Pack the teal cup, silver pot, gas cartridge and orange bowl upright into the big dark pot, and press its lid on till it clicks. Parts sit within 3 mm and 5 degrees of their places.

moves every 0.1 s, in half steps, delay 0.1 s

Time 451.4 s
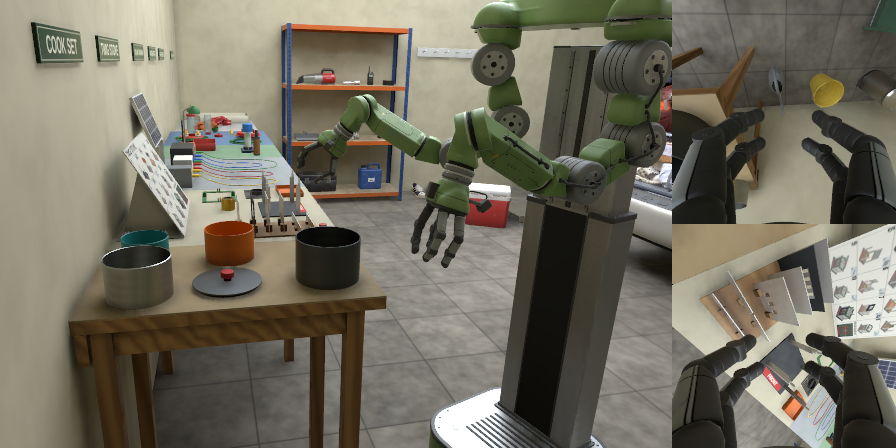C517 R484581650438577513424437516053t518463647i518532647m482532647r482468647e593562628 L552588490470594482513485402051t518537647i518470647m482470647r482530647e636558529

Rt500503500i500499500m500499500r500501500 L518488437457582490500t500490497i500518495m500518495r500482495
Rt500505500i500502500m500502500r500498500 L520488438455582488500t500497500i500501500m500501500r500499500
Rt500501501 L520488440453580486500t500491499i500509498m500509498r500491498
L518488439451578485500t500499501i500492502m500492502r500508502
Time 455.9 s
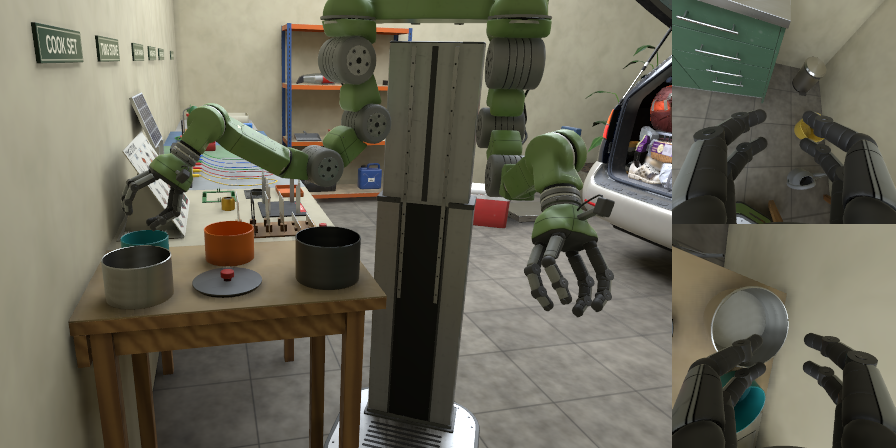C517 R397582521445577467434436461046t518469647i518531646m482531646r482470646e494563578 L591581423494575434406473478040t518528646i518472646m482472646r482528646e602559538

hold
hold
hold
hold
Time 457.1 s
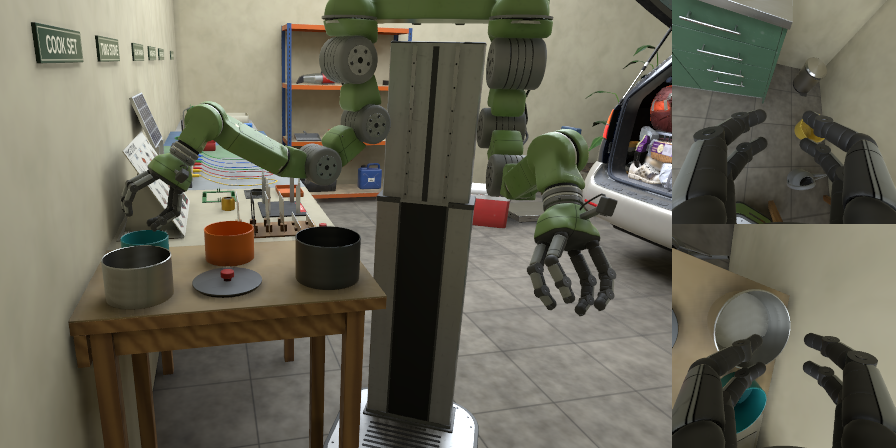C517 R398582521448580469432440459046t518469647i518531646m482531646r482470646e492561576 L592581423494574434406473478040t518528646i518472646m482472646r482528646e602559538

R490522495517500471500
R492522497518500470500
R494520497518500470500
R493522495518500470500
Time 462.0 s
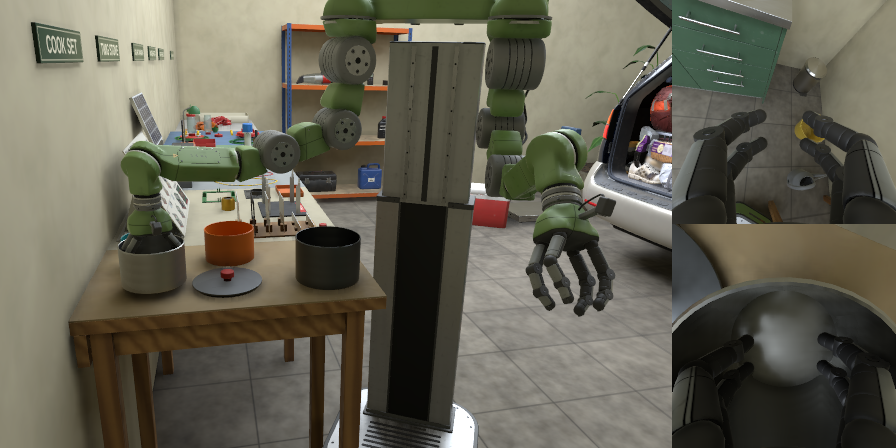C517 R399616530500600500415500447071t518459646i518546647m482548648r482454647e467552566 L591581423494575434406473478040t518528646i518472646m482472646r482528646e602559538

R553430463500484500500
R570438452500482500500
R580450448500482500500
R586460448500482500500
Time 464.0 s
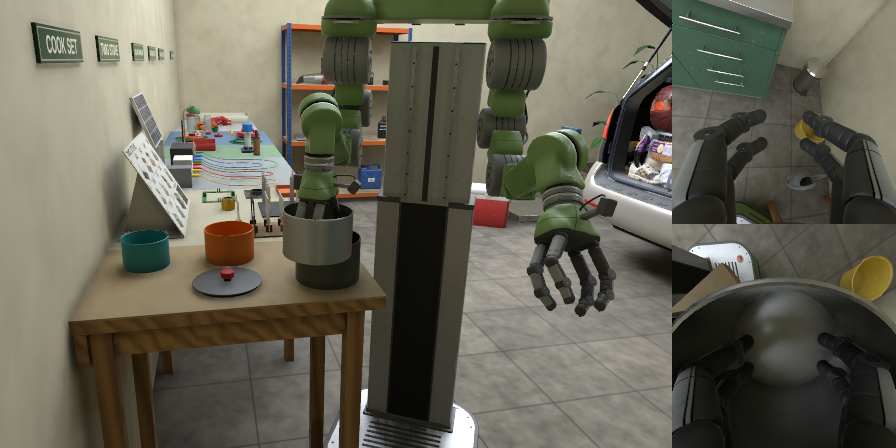C517 R497588507499600499468499405071t518459646i518546647m482548648r482454647e508551578 L592581423494575434406473478040t518528646i518472646m482472646r482528646e602559538

R596498540501482499500e507500537
R592500544501482499500
R578500540501484499500
R564500534501488499500
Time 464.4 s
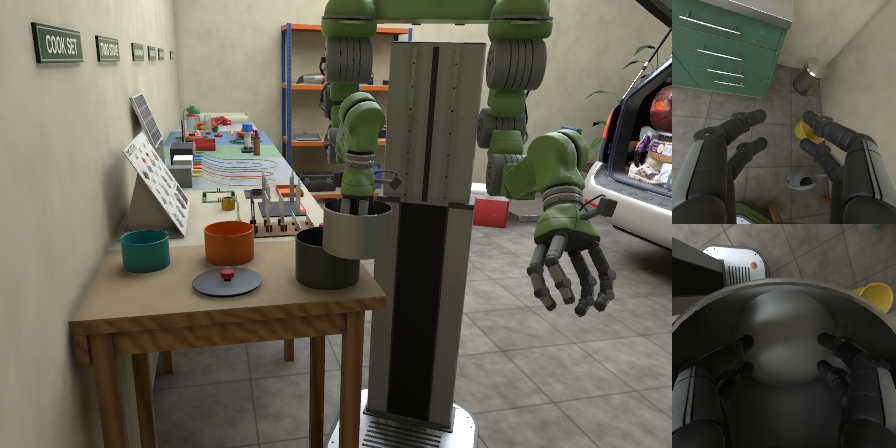C517 R517588515499600499481499402071t518459646i518546647m482548648r482454647e510551587 L592581423494575434406473478040t518528646i518472646m482472646r482528646e602558538

R547500525501492499500
R533498518500494497500
R516498512
hold
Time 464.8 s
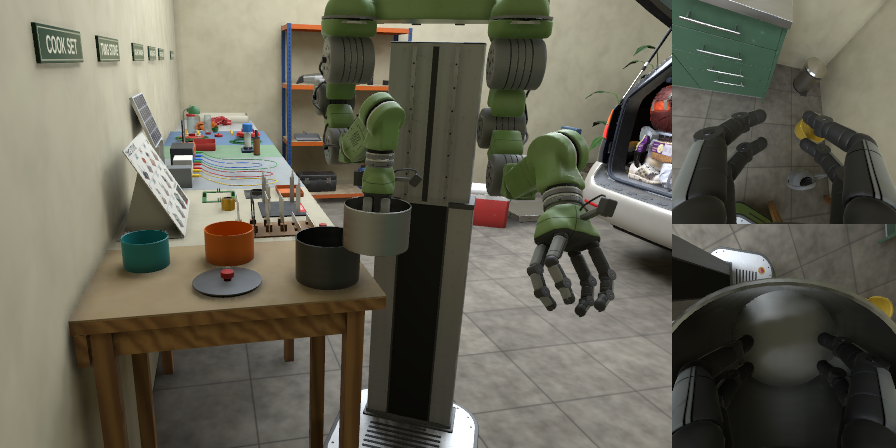C517 R527588519500600500487499401071t518459646i518546647m482548648r482454647e509552590 L592581423494575434406473478040t518528646i518472646m482472646r482528646e602558538

hold
hold
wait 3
R499500501
hold
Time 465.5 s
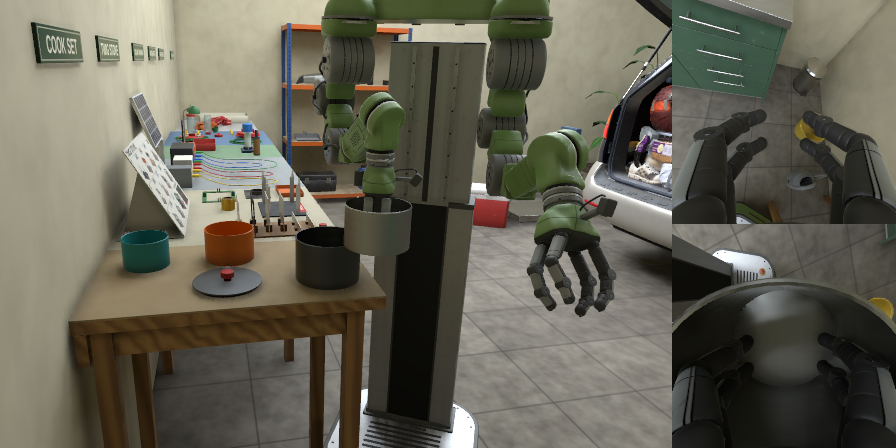C517 R527588520500600500487500401071t518459646i518546647m482548648r482454647e509552590 L592581423494575434406473478040t518528646i518472646m482472646r482528646e602558538

hold
hold
B500500497
B500500487
B499500474
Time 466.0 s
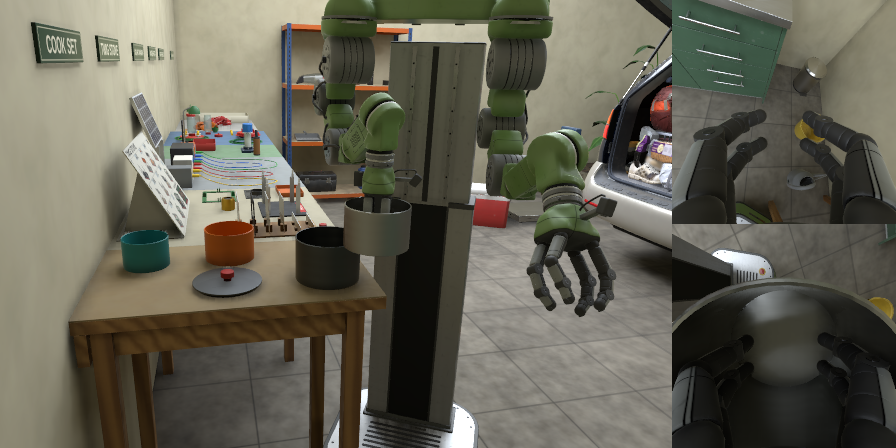C517 R526588520500600500486500401071t518459646i518546647m482548648r482454647e509552590 L591581423494575434406473478040t518528646i518472646m482472646r482528646e602558538

B499500461
B498499449
B498499439
B498499432
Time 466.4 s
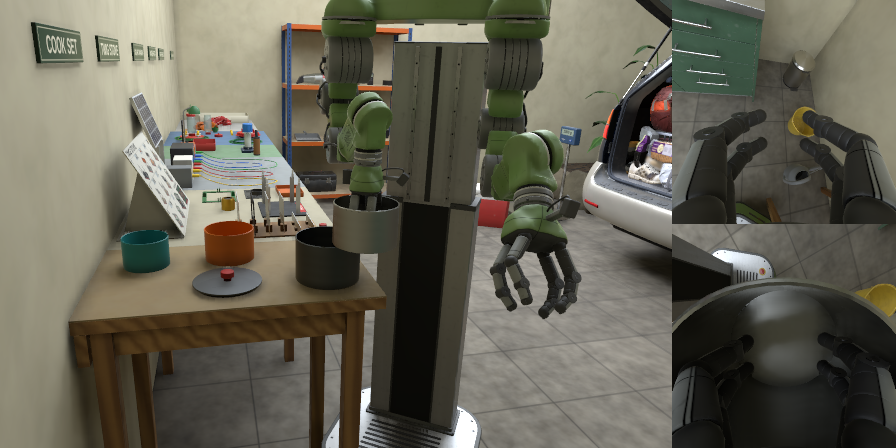C517 R519588524500600500475500403071t518459646i518546647m482548648r482454647e509552596 L573581421487575435404473489040t518528646i518472646m482472646r482528646e596558534

B498500427
B498500425
B498499426
B498499430
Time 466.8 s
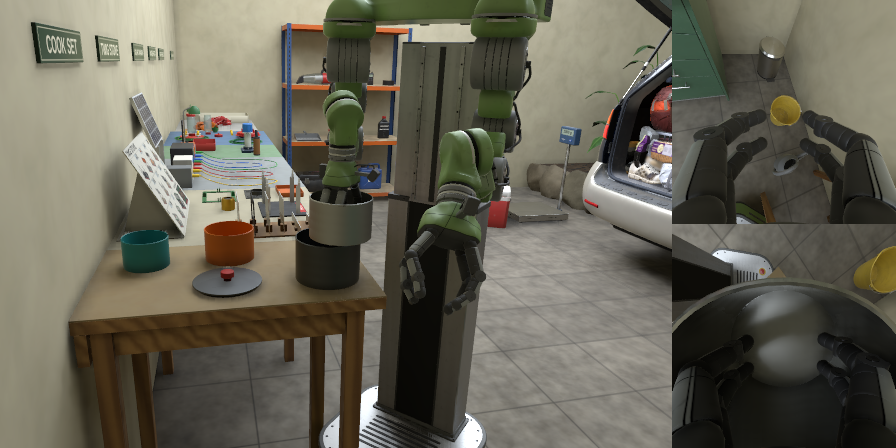C517 R505588537500600500455500411071t518459646i518546647m482548648r482454647e512552609 L536581424473575439404473510040t518528646i518472646m482472646r482528646e583558529

B498499437
B498500445
B498500456
B499500468
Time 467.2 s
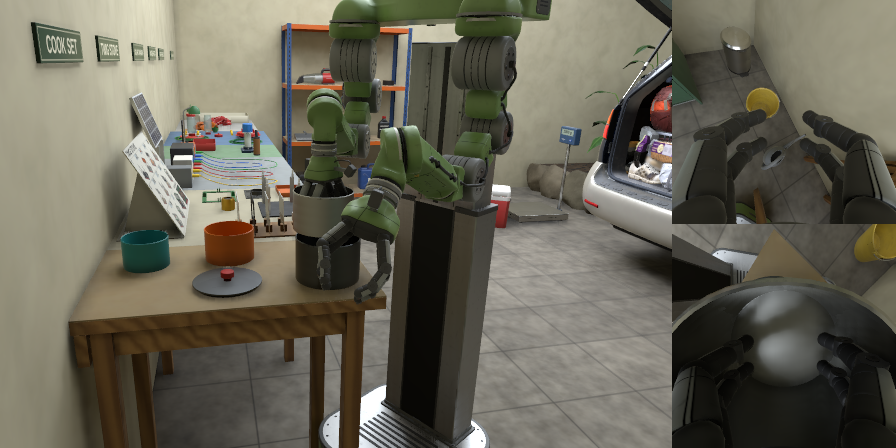C517 R496588550500600500439500421071t518459646i518546647m482548648r482454647e516552619 L504581434462575445408473528040t518528646i518472646m482472646r482528646e571558528

B500500482
hold
hold
hold
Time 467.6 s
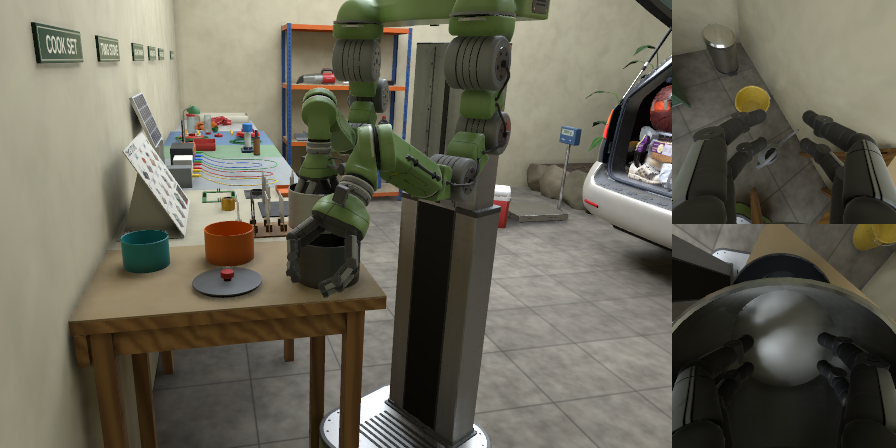C517 R493588555500600500434500425071t518459646i518546647m482548648r482454647e518552622 L494581438458575448410473534040t518528646i518472646m482472646r482528646e566558527

hold
hold
hold
hold
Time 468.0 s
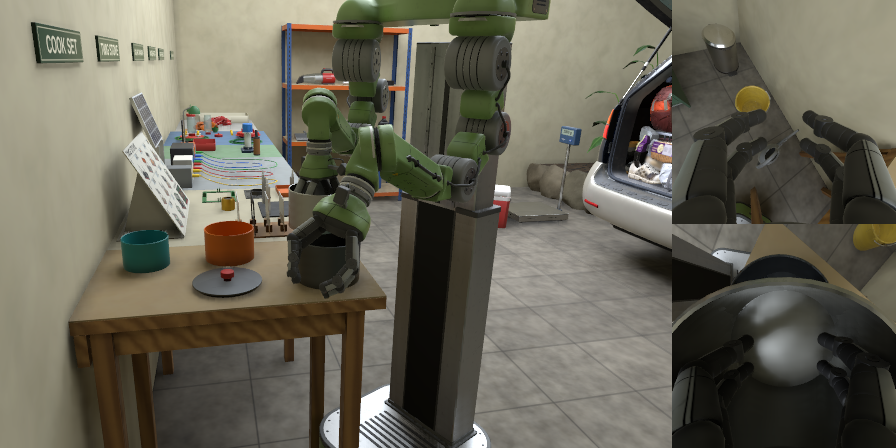C517 R493588554500600500434500425071t518459646i518546647m482548648r482454647e518552622 L494581438458575448410473534040t518528646i518472646m482472646r482528646e567558528

hold
R516498492
R529498484
R531502481
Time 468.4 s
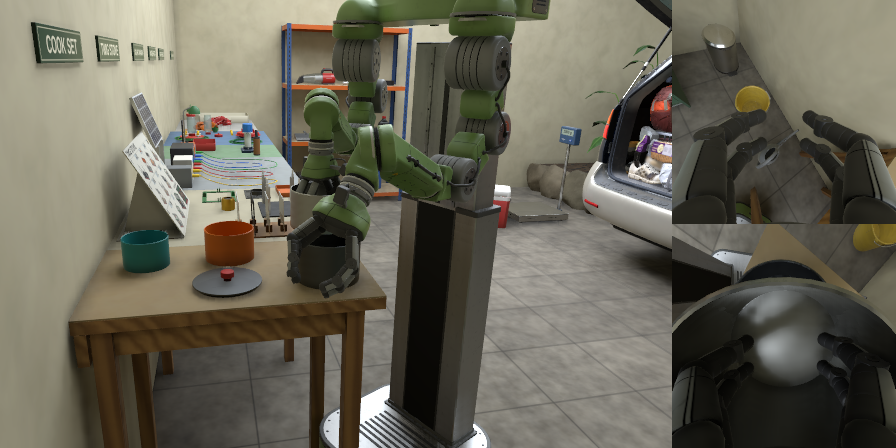C517 R495588553500600500434500425071t518459646i518546647m482548648r482454647e518552622 L494581438458575448410473534040t518528646i518472646m482472646r482528646e567558528

R529506484
R518510492
R509514498
R504522501
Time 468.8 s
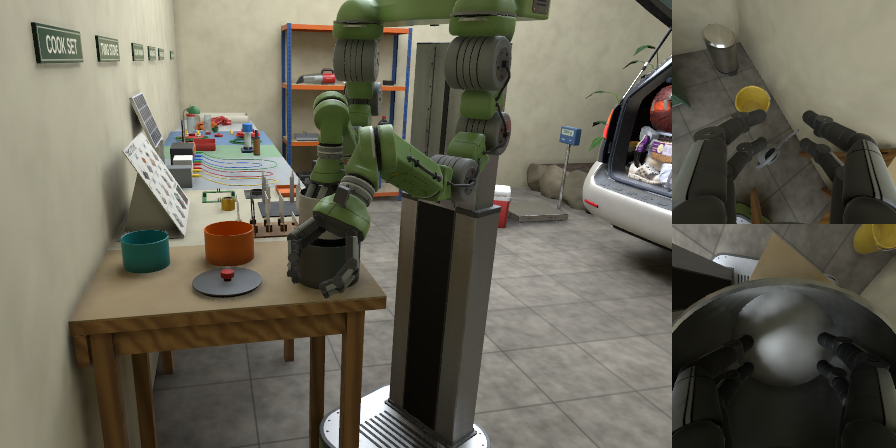C517 R500590550500600500434500425071t518459646i518546647m482548648r482454647e517554620 L494581438458575448410473534040t518528646i518472646m482472646r482528646e567558528

R501532502e501516506
R500550502
R500566502
R501574502
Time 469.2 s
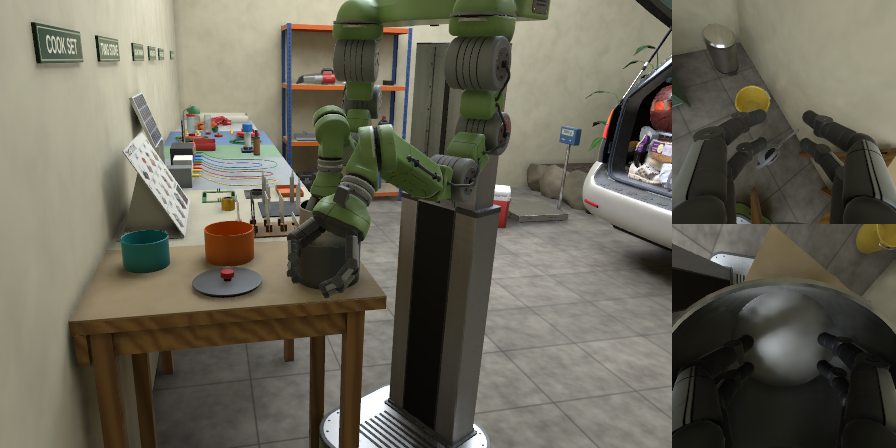C517 R500600550500600500434500425071t518459646i518546647m482548648r482454647e517559621 L494581438458575448410473534040t518528646i518472646m482472646r482528646e567558528

R501574502
R501564502
R501552502
R501538502
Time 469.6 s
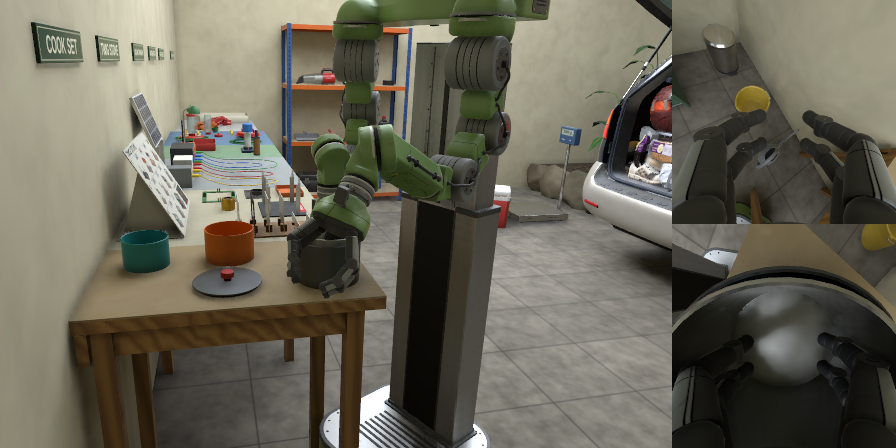C517 R500615550500600500434500425071t518459646i518546647m482548648r482454647e518568623 L494581438458575448410473534040t518528646i518472646m482472646r482528646e567558528

R501524502
R501510502
hold
hold
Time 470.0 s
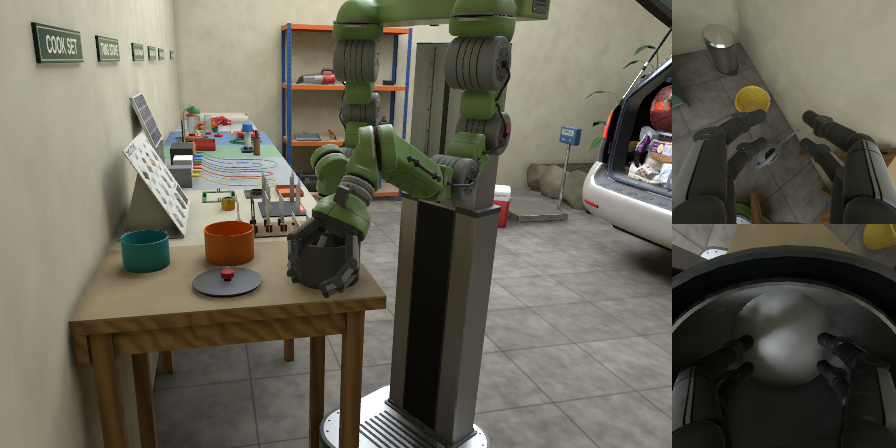C517 R500620550500600500434500425071t518459646i518546647m482548648r482454647e518571624 L494581438458575448410473534040t518528646i518472646m482472646r482528646e567558528

R501494502
R500490502
R498492500
hold
R500500500
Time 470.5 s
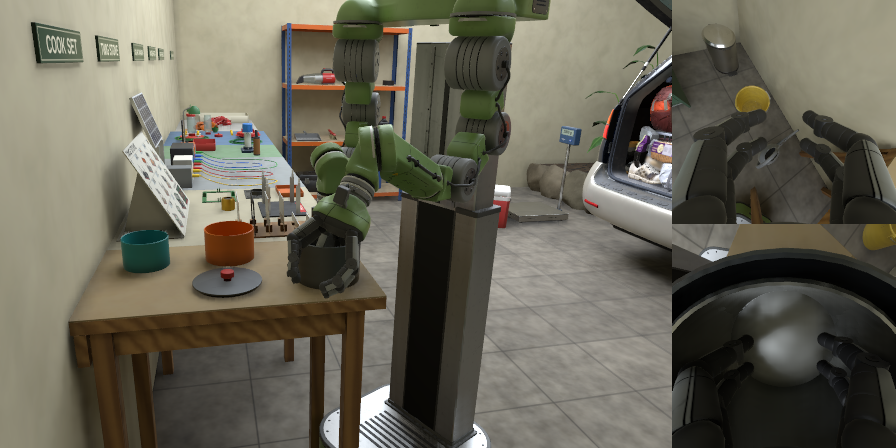C517 R500619550500600500434500425071t518459646i518546647m482548648r482454647e518570624 L494581438458575448410473534040t518528646i518472646m482472646r482528646e567558528

R500504500
R500504502
R501502502
hold
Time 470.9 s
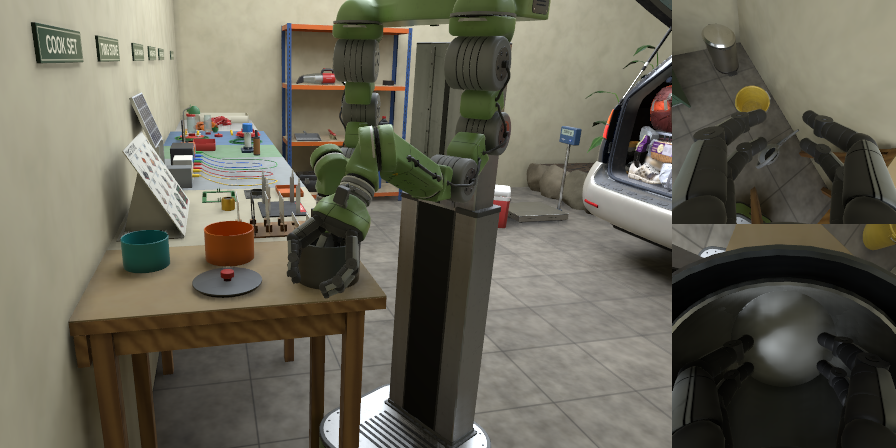C517 R500619550500600500434500425071t518459646i518546647m482548648r482454647e518571623 L494581438458575448410473534040t518528646i518472646m482472646r482528646e567558528

R501500502
hold
hold
R501498502t500506500i500496499m500499498r500504499 L501496502497506497500
R501492502t500511500i500490499m500493498r500510499 L501494502494510492500
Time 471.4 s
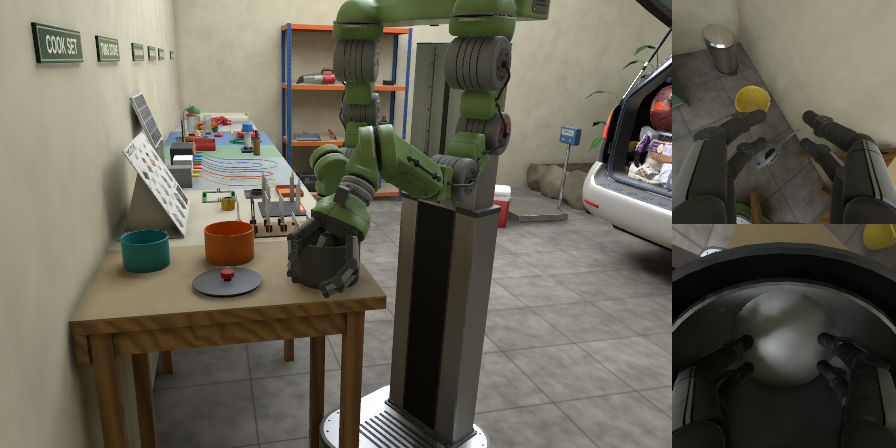C517 R500620550500600500434500425071t518459646i518546647m482548648r482454647e518571623 L494581438458575448410473534040t518528646i518472646m482472646r482528646e567558528

R501472502t500512500i500489499m500492498r500511499 L501492502490516489500
R500450500t500512500i500488500m500489500r500512500 L500492502487522485500
R502426500t500512500i500488500m500488500r500512500 L500492502485524484500
R500408502t500512500i500488500m500488500r500512500 L500492502487524485500
